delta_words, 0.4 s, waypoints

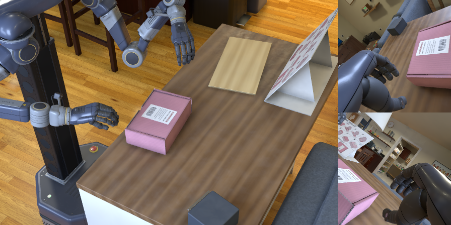R -252 1165 1223, 70 72 3, 72 -70 3, 40, tips 15 19 125, 21 74 125, 4 74 125, -13 75 121, -27 77 109. L -5 1131 1529, 5 97 -24, -18 24 95, 40, tips 14 -19 125, 21 -75 126, 4 -75 125, -13 -75 121, -28 -77 109. Base. Camera 1320, -3 68 74, 100 4 0

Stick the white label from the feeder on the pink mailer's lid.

done
